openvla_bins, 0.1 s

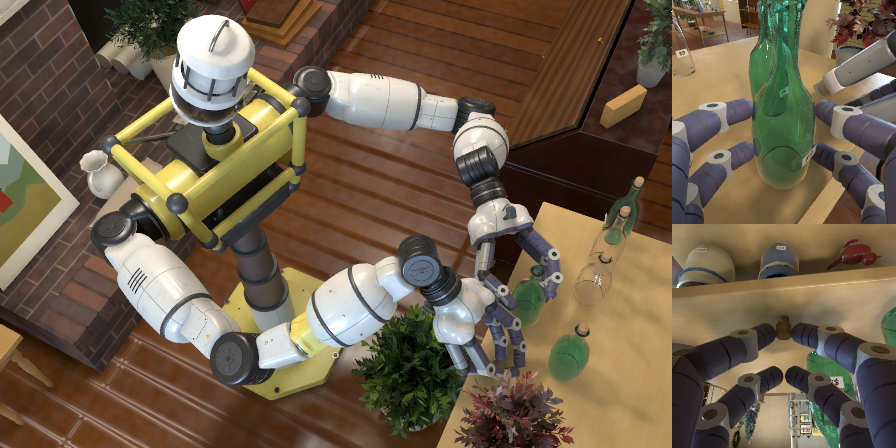R 378 311 1479, 61 70 36, 56 -71 43, 17, tips 29 -21 234, 29 21 235, -29 14 235, -29 -14 235. L 443 169 1533, 28 92 -28, -96 26 -8, 69, tips 29 48 235, 29 -47 235, -29 -49 235, -29 47 235. Camera 1474, -9 -56 -82

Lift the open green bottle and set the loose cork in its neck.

128 128 128 128 128 128 15 128 130 127 128 124 127 128 126 126 128 130 126 128 128 128 128 128 128 67 128 120 126 128 137 125 128 140 125 128 119 125
